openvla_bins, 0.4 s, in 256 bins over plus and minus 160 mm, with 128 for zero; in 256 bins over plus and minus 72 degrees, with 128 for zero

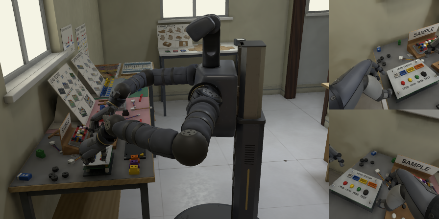R -275 118 1367, 7 99 -8, -100 7 -6, 30, tips 15 16 124, 15 77 125, 6 43 75, -10 40 66, -22 39 60. L -262 184 1186, 1 70 71, 100 -6 4, 30, tips 15 -16 125, 15 -78 125, 6 -44 74, -10 -40 66, -22 -39 60. Base. Camera 659, -4 -94 -35

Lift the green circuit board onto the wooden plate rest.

129 149 136 128 128 128 79 128 128 128 128 128 128 128 128 128 128 128 128 128 128 128 129 149 137 128 129 128 79 128 128 128 128 128 128 128 128 128 128 128 128 128 128 128 128 128 128
